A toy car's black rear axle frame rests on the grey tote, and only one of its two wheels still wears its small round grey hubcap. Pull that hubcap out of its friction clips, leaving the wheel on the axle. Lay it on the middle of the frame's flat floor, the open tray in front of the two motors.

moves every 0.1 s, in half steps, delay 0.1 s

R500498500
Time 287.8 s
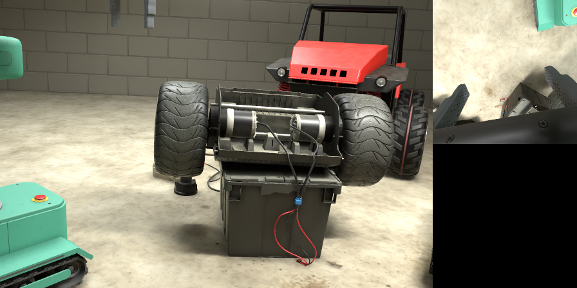C514 R450496501501600500426500568110e405391507

R500502500
R500514500e500516500
R500528500e500532500
R500542500e500544500
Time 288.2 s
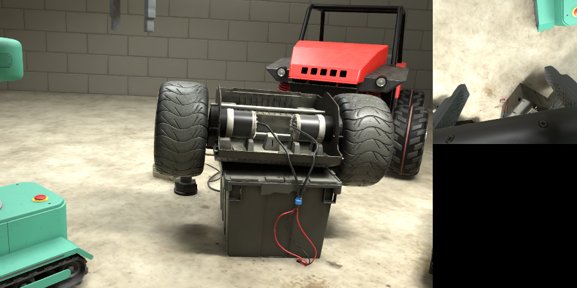C514 R450499501500600500426500568110e405392507

R500550500e504548499
R500546500e502544500
R500536500e500538500
R500532500e498536500
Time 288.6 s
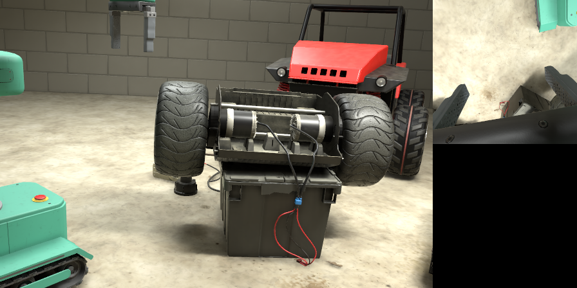C514 R450510501500600500426500568110e406402507

R502534500e500538500
R502536500e500540500
R500536498e498540500
R498528499e494536501
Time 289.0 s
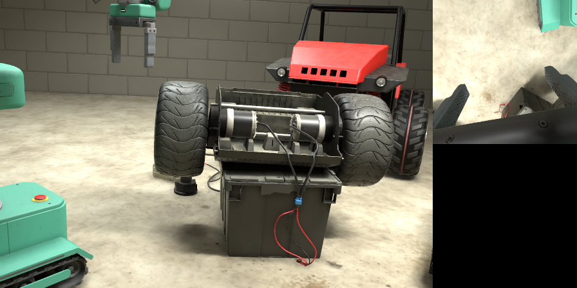C514 R450518501501600500426500568110e405411507

R500514500e494522501
hold
hold
hold
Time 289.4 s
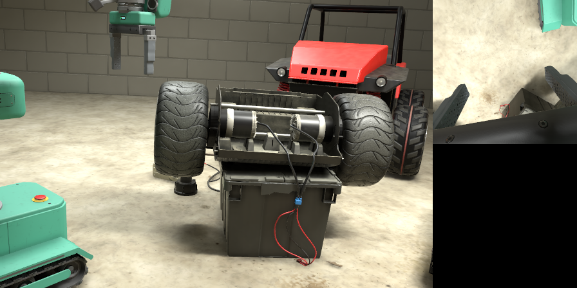C514 R450521501501600500426501568110e404415507

hold
R499500504
R496508524504496499500
R493518547510492500500
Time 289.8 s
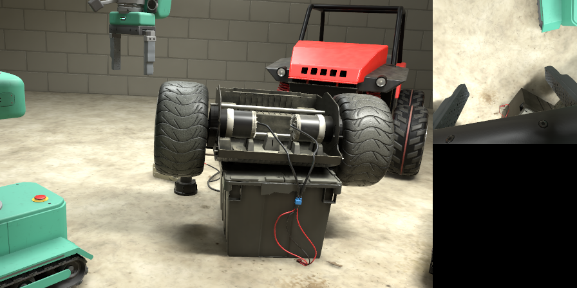C514 R450521502501600500426500567110e405415507

R491528572514490499500
R490536591517490496500
R485540598517488496500
R483540597516488496500
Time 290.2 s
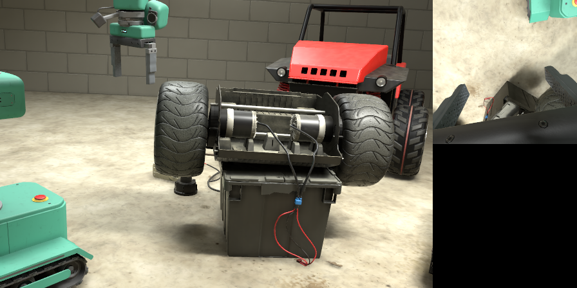C514 R448528519502599511421495561110e405418509

R483540597513488495500
R481542598513490495500
R481544596511490493500
R480544594508488492500
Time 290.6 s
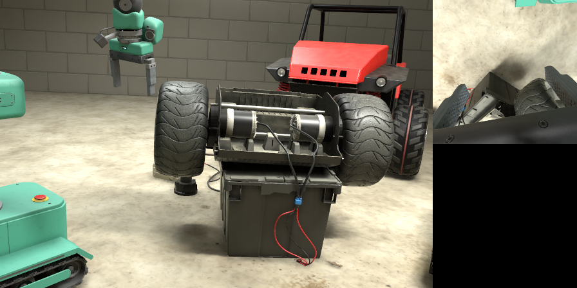C514 R445538540505598520416493554110e407424515

R478544592506488490500
R479544590503488489500
R475546589501486487500
R477548588500484485500
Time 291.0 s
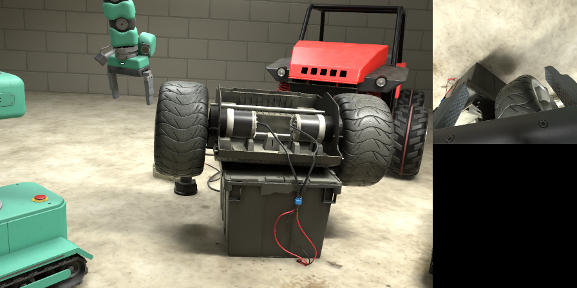C514 R440548560510597523411498545110e411430528

R474550587498482484500
R474550585496482483500
R473550583494482483500
R471552581492480484500
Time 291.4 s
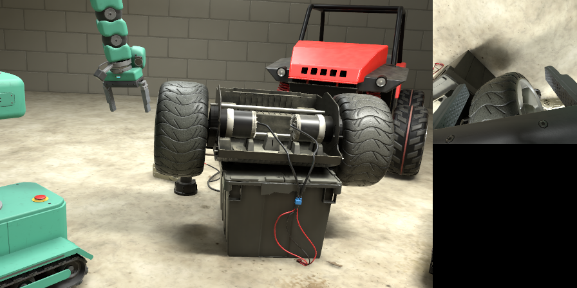C514 R435560579518596521406511533110e413437549

R473552581492478484500
R473552583492478484500
R475554582491478482500
R482550583493476479500
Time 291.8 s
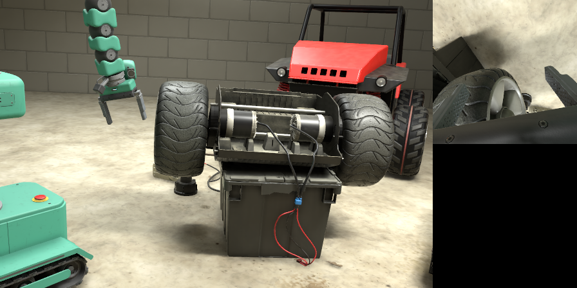C514 R429572597526595518404524516110e409447580

R488540577494476475500e436564623
R492534568495476472500e425564614
R500524560497478470500e416564599
R505518552497480470461
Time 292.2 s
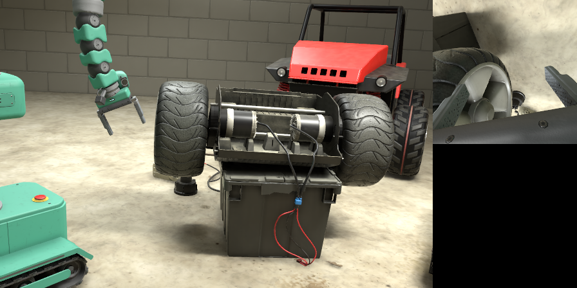C514 R427581613540590519409542498110e395461608

R505512546496480468500
R509506543498480468500
R509504537498482468500
R509502537498482466500
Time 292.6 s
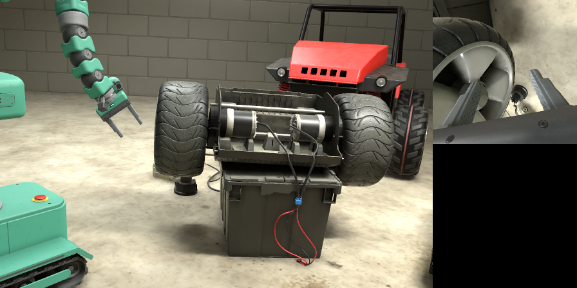C514 R428584623557579524422561484071e377475625

R511500536498482466500
R511498536500480467500
R511496534500480467500
R510498532498482466500
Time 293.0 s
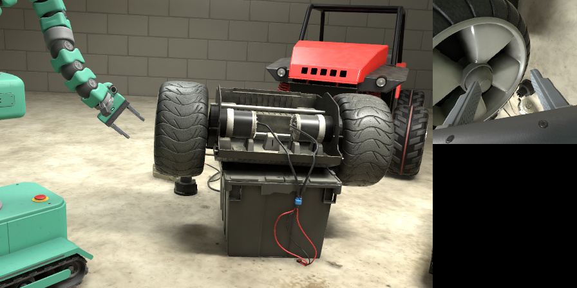C514 R431584631570564532442577473071e359491631

R512498532500482467500
R512498530500482467500
R513498528498482468500
R514498530498480468500
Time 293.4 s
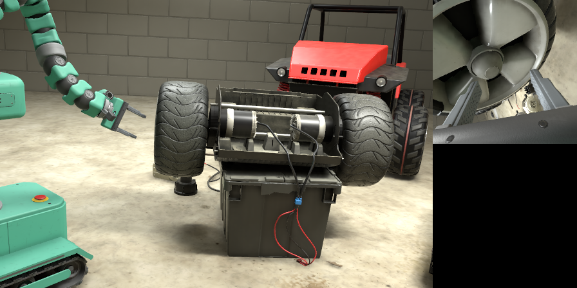C514 R433584638579545541467588466071e351505631

R516500531500480467500
R519502528500482469500
R524502523500486475500e564530492
R523506519500488484500e571518495
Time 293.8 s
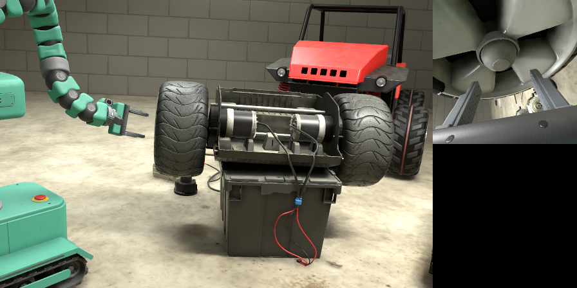C514 R437584644581527551493592463071e356514630

R515502511e550512496
R504498501501498498500
hold
hold
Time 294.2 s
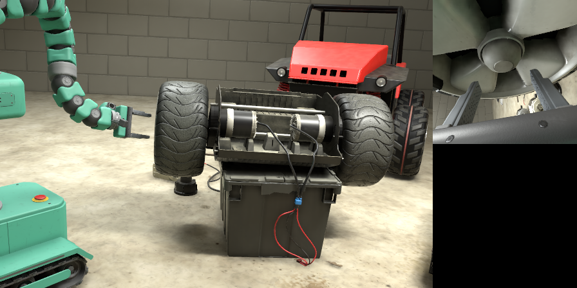C514 R440585646581523554499593463071e366517629

hold
hold
hold
hold
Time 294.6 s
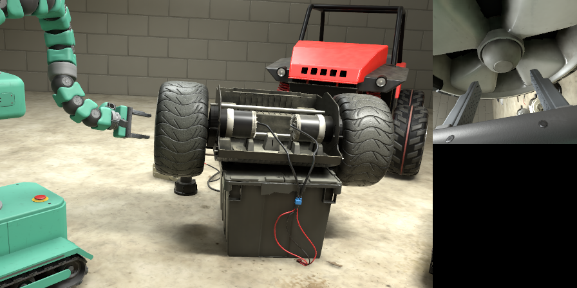C514 R440585646581523554499593463071e366517629

hold
R512500507
R524502513500498500500
R531504515
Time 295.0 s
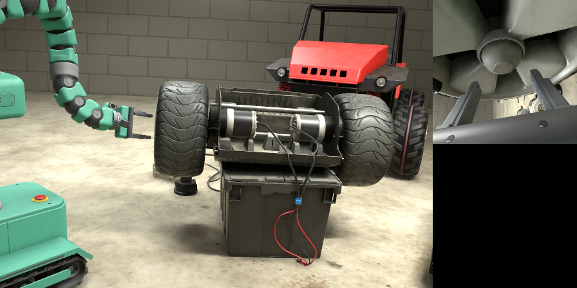C514 R442586647581523554499593463071e367517629

R534504514
R534502512
R529498507
R523498502
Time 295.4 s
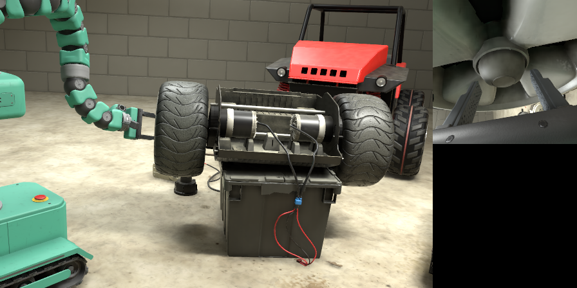C514 R449587650581522555499593463071e378516626

R521498501
R519498501
R515496500
R510496500
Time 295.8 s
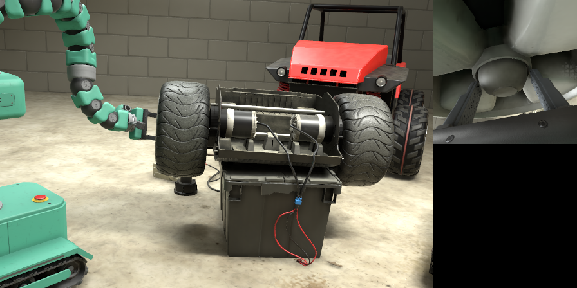C514 R454587650580523555500593463071e384515624

R508496500
R508496500500500498460
R508496500500502498460
R508496500500502498460
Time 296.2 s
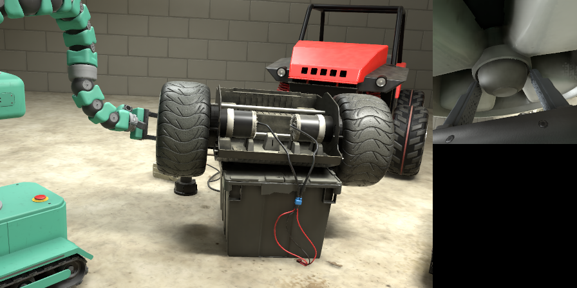C514 R454587650580523555499593462071e385515623

R506498500500500498460
R506498500500500500490
R506498500500500498490
R504498499500502498490
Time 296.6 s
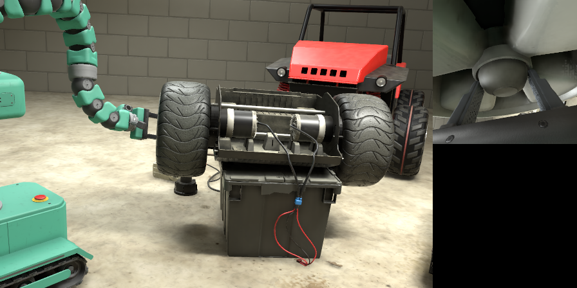C514 R454587650580523555499593462064e385514623

R498496499
R491498498
R485498498502500500500
R485502498
